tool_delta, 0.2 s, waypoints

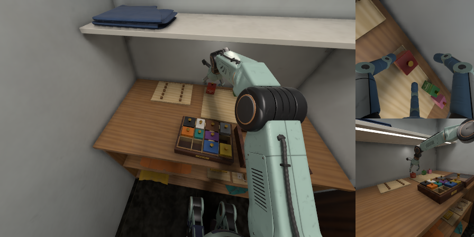R 232 442 679, 18 79 59, 94 -31 12, 89, tips 0 -52 146, 46 27 147, -46 26 146. Base. Camera 560, 0 78 62, 100 0 0

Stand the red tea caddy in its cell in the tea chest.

R498499514500500500490t500506499i493496500m508496500 B500500500
